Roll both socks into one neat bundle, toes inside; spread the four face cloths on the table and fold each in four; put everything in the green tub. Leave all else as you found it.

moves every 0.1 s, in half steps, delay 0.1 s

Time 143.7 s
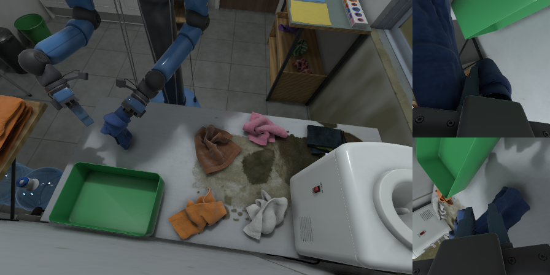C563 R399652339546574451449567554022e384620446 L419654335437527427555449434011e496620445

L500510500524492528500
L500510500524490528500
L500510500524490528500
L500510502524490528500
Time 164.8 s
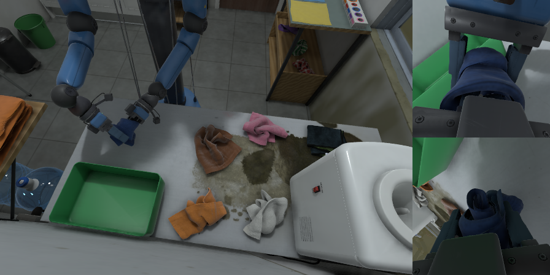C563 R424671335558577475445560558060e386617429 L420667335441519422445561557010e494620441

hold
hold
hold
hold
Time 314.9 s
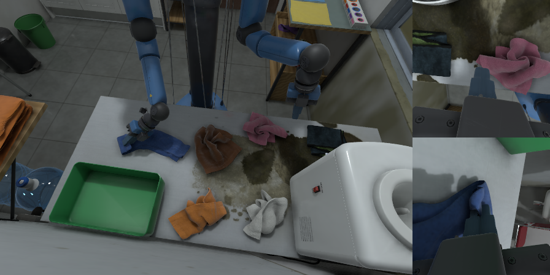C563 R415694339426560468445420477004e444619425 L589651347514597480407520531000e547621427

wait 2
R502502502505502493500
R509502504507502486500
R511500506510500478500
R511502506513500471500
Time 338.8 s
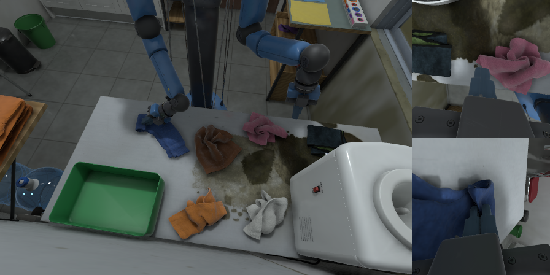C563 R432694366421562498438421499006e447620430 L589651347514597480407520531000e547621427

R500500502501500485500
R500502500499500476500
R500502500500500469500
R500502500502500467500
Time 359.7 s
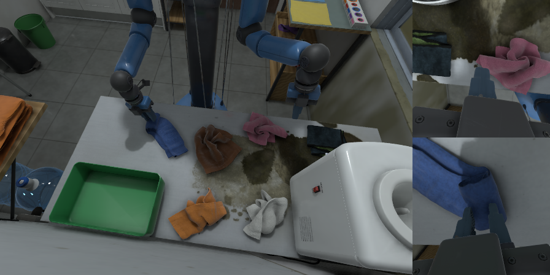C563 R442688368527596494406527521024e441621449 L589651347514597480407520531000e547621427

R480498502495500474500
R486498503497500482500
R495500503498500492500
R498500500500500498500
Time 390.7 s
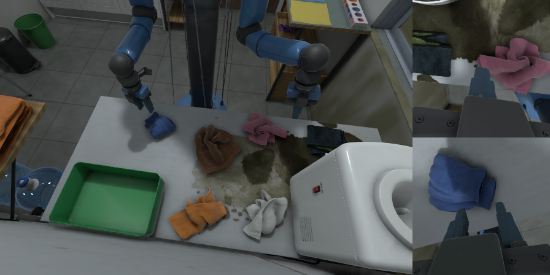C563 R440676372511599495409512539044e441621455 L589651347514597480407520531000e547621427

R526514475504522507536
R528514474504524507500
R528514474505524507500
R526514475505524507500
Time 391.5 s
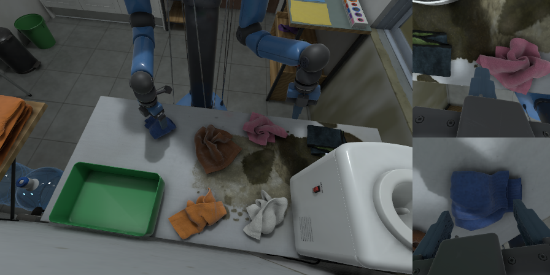C563 R451684361500600500427500568093e441621440 L589651347514597480407520531000e547621427

R505508497
hold
R500500500500500500500
hold
hold
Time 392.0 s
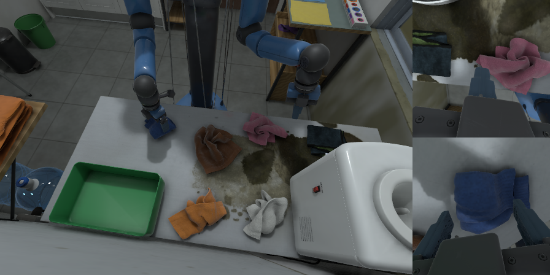C563 R452685360500600500429500571093e441621439 L589651347514597480407520531000e547621427

R500506500500504500500
R500512500500506500500
R500516498500508500500
R502522498500510500500
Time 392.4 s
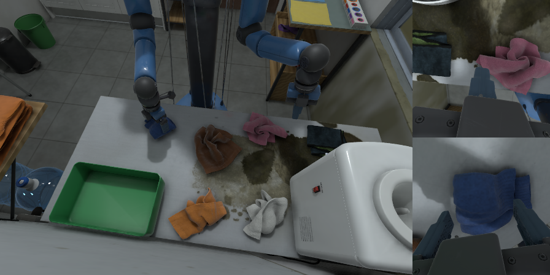C563 R452687360500600500432500573093e441621439 L589651347514597480407520531000e547621427

R502524500
R500524500
R500524500
R500522500
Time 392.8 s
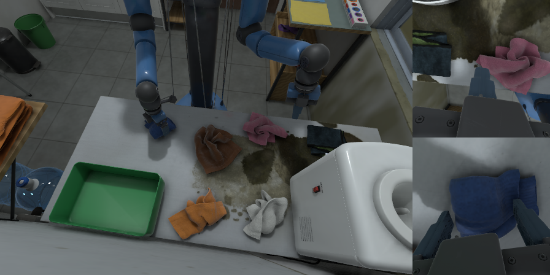C563 R452693360499600500434500576093e441621438 L589651347514597480407520531000e547621427

R500518500
R500514500
hold
hold
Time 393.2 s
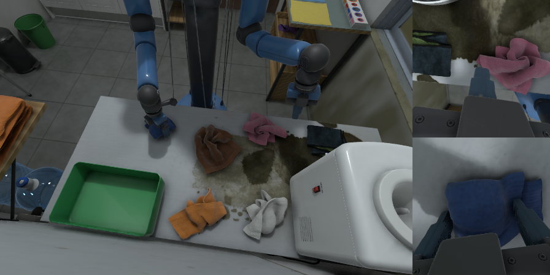C563 R452696360500600500434500576093e441621437 L589651347514597480407520531000e547621427

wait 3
R500500500500500500460
R500500500500500500460
R500500500500500500460
hold
hold
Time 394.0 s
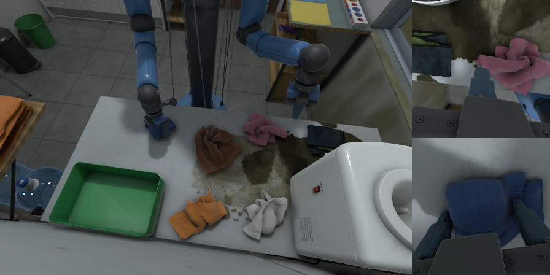C563 R452696360499600500434500576081e441621437 L589651347514597480407520531000e547621427

hold
hold
R500500500500500500497
hold
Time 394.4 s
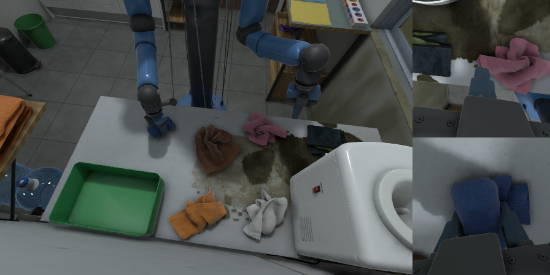C563 R452696360499600500434500576051e441621437 L589651347514597480407520531000e547621427

hold
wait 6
R500492500498500498500
R500484500497500496500
R500476500497500496500
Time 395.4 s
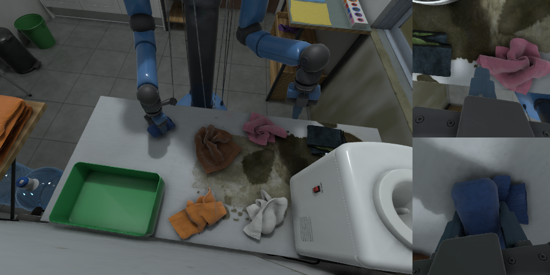C563 R452695360500600499434501575051e441621438 L589651347514597480407520531000e547621427

R500470500495500495500
R496468503493498495500
R493470504493496493500
R489472506492490491500
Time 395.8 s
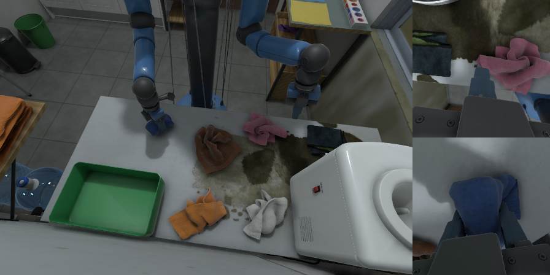C563 R452689360504600495434507575051e441621441 L589651347514597480407520531000e547621427

R484476509492486491500
R482478510490484492500
R482478510490484492500
R485482507492488491500
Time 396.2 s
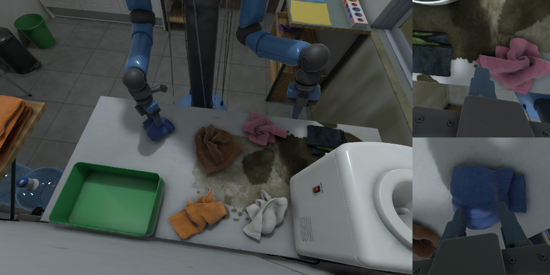C563 R448684362512599489427516567050e440621448 L589651347514597480407520531000e547621427

R491488504495492495500
R494494501498494498500
hold
hold
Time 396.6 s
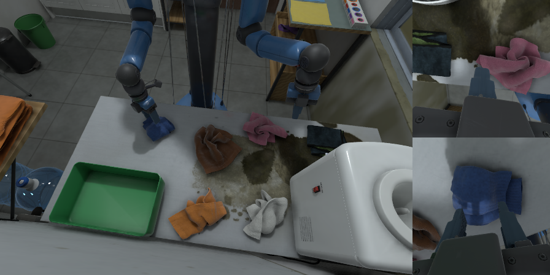C563 R446681363516598486424521561050e440621451 L589651347514597480407520531000e547621427

hold
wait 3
R504500499502504502540
R509502496507508505540
R513504493510510510540
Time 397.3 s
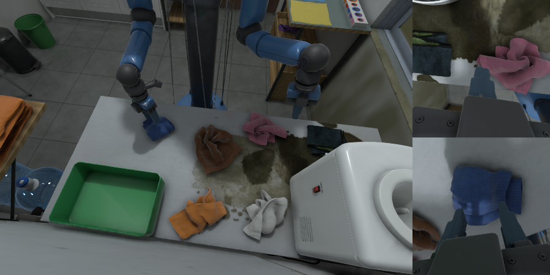C563 R447682363514598487425519563051e440621449 L589651347514597480407520531000e547621427

R516504491511514512535
R519504492513516514500
R517502493513514514500
R513502493510512510500
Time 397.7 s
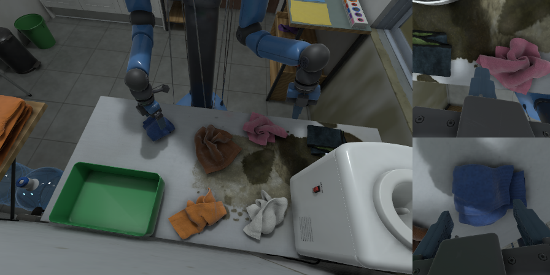C563 R450682361505600494430508571093e440621444 L589651347515597480407520531000e547621427

R509502494505508507500
R505500497503504504500
hold
hold
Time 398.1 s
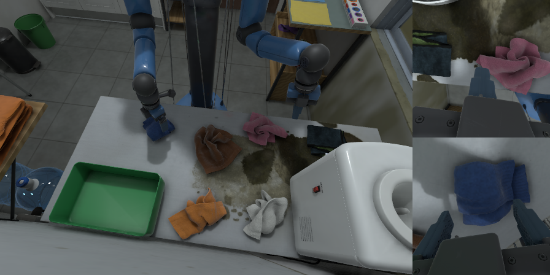C563 R452683360499600499434500576093e441621439 L589651347514597480407520531000e547621427

R500506502
R500514500
R500524500
R498530500
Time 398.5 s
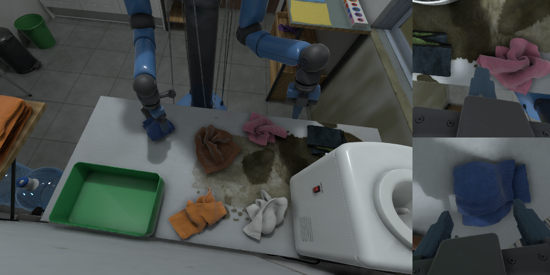C563 R452684360499600500434500576093e441621439 L589651347514597480407520531000e547621427

R498532500
R500530500
R500530500
R500530500
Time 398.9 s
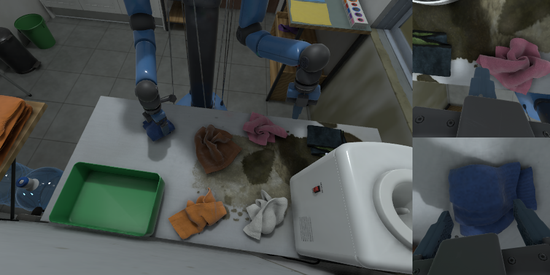C563 R452691360499600500434500576093e441621438 L589651347514597480407520531000e547621427

R500524500
R500516500
R500508500
hold
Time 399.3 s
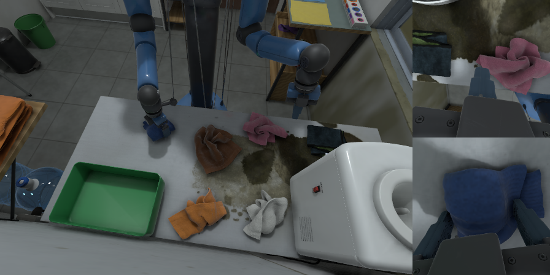C563 R452697360499600500434500576093e441621437 L589651347514597480407520531000e547621427

R500500500
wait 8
R500500500500500500496
hold
hold
hold
R500500500500500500496
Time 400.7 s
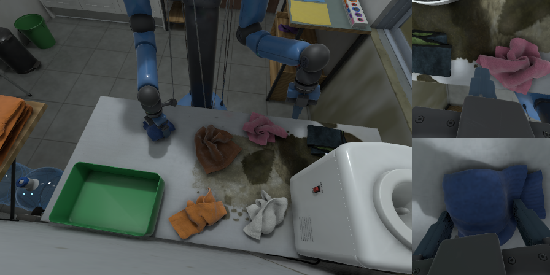C563 R452697360499600500434500576089e441621437 L589651347514597480407520531000e547621427

hold
R500500500500500500496
hold
R500500502500500500496
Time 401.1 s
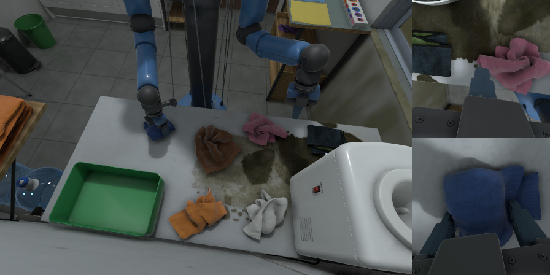C563 R452697360499600500434500576081e441621437 L589651347514597480407520531000e547621427

hold
R500498500500500500496
hold
R500500500500500500496
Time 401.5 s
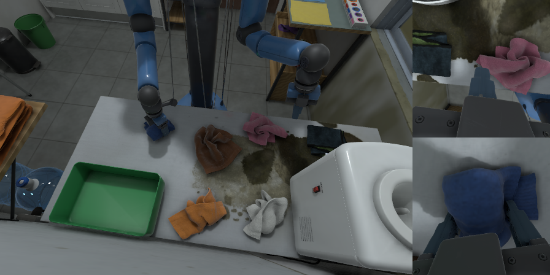C563 R452697360499600500434500576073e441621437 L589651347514597480407520531000e547621427

hold
R500500500500500500496
hold
R500500500500500500496
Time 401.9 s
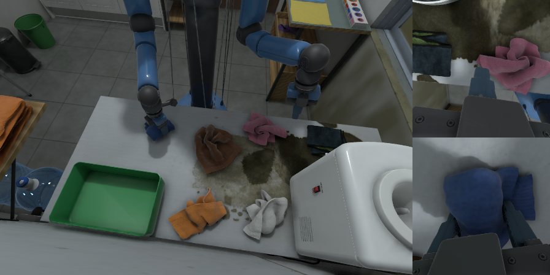C563 R452697360499600500434500576066e441621437 L589651347514597480407520531000e547621427

hold
R500500500500500500496
hold
R500500500500500500496
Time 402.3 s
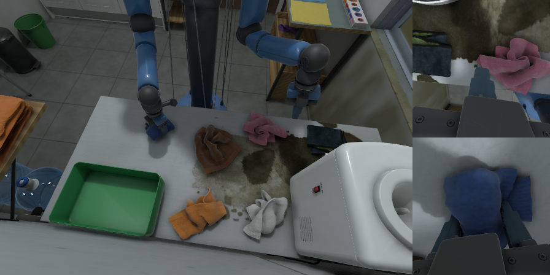C563 R452697360499600500434500576058e441621437 L589651347514597480407520531000e547621427

hold
R500500500500500500496
hold
R500500500500500498496
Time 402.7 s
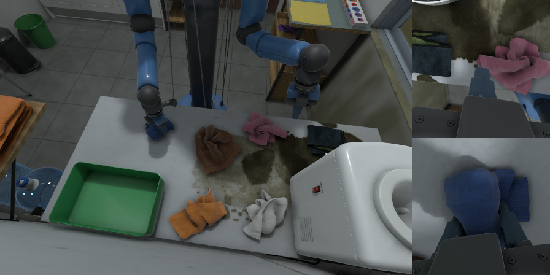C563 R452697360499600500434500576051e441621437 L589651347514597480407520531000e547621427

hold
R500500502500500500496
hold
R500500500500500500496
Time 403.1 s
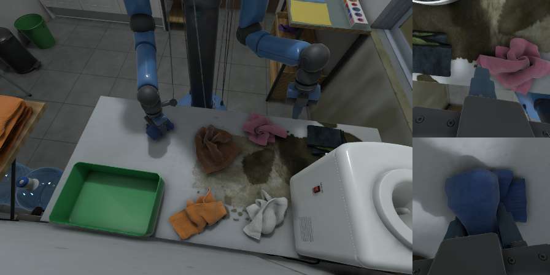C563 R452697360500600500434500576044e441621437 L589651347514597480407520531000e547621427

hold
R500500500500500500496
hold
R500500500500500500496
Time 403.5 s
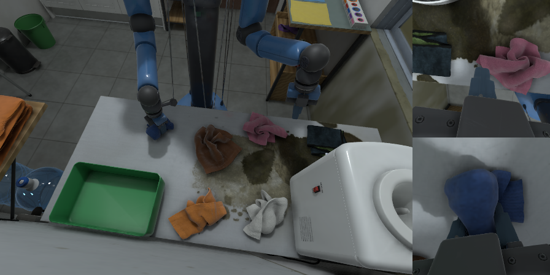C563 R452697360500600500434500576037e441621437 L589651347514597480407520531000e547621427

hold
R500500500500500500496
hold
R500500500500500500496
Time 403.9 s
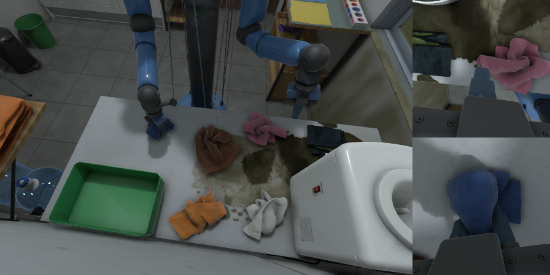C563 R452697360500600500435500576032e441621437 L589651347514597480407520531000e547621427

hold
R500502500500500500496
hold
R500500500500500500496
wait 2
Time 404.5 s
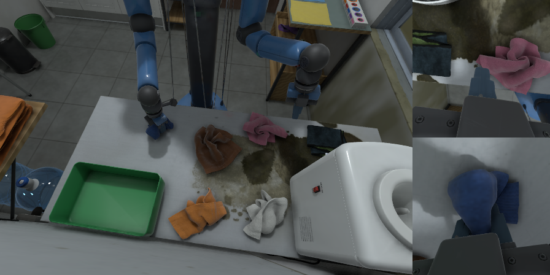C563 R452697360500600500435500576027e441621437 L589651347514597480407520531000e547621427

hold
R500502500500500500496
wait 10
R500494500
R500484500498500498500
R500476500495500495506
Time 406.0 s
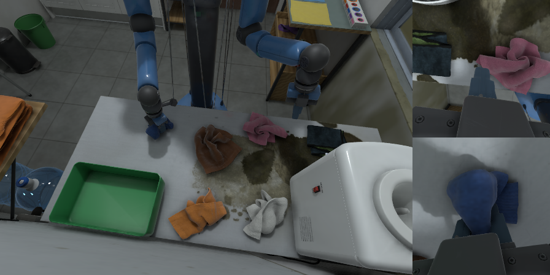C563 R452696360500600500435500576026e441621437 L589651347514597480407520531000e547621427

R498470500495500495500
R496466503495498495500
R495466505493496493500
R491470504490492492500
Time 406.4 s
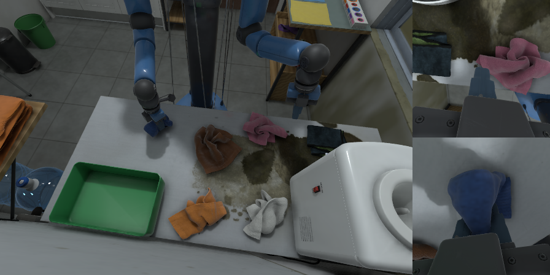C563 R452690360503600496434505575026e441621441 L589651347514597480407520531000e547621427

R483474507490486492506
R482476510492482491500
R482478510492482491500
R485482507492486491500
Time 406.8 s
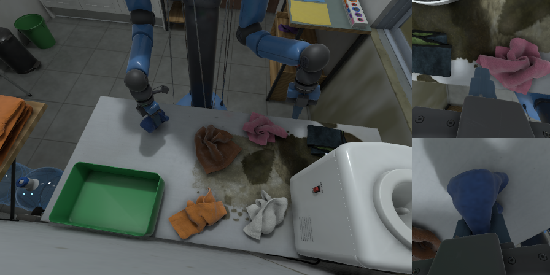C563 R449684362510599490428515568025e440621447 L589651347514597480407520531000e547621427

R489488506495490495500
R495492503
hold
R500500500500500498500
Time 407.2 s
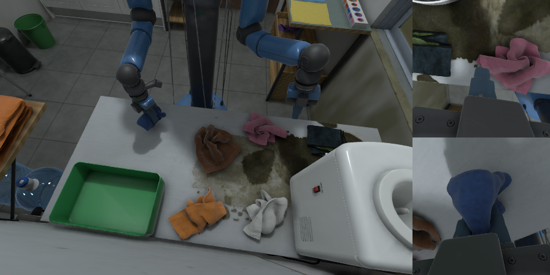C563 R446681363515598487424520562025e440621450 L589651347514597480407520531000e547621427

hold
hold
hold
hold
hold
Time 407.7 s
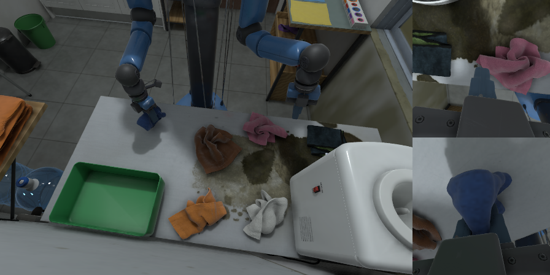C563 R446681363516598487424521562025e440621450 L589651347514597480407520531000e547621427

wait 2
R483500507500492500500
R462502514498486498500
R439502522497478496500
R424502527499472496500
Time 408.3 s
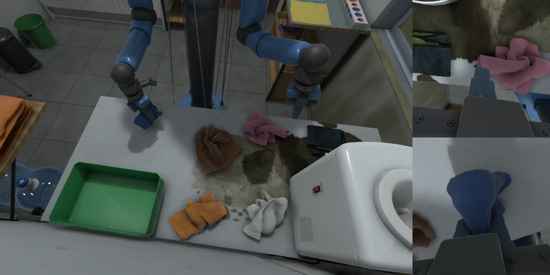C563 R441682365518597487420522556024e441621451 L589651347514597480407520531000e547621427

R416502529500470498500
R414502529498468498500
R416504529498468498500
R418504528499468496500
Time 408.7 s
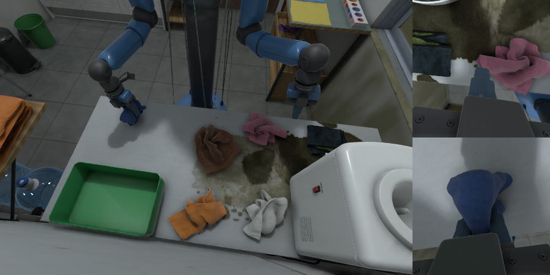C563 R423682372524597490410526536024e442621450 L589651347514597480407520531000e547621427

R427506525500472498500
R439508520500478498500
R450514516500486498500
R460518512500494498500
